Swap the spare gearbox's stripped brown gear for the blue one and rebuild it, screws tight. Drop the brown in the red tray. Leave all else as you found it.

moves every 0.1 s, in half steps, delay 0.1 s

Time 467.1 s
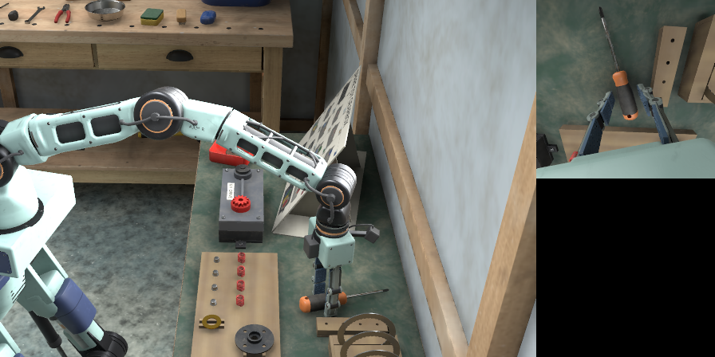C534 R534756522500600500533500406052e452662543

R498470500
R496442500
R488424503500500502528
R468416504
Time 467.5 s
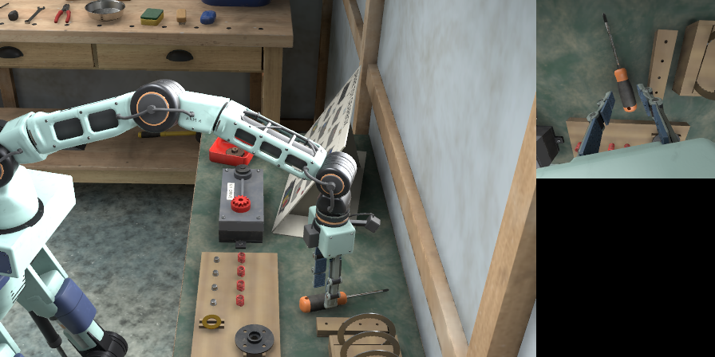C534 R534747522500600500533500406052e451659543

R444422507
R426426510
R420432510
R428442510e441424523
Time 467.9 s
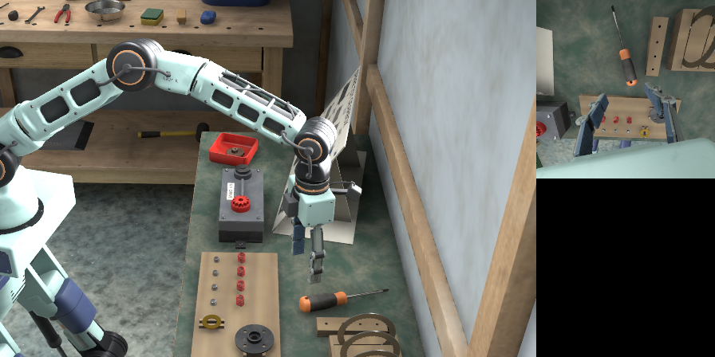C534 R521731523501600500533500406080e441640547

R442454507e453446518
R462472506e468468510
R478484503e482484505
R490494500
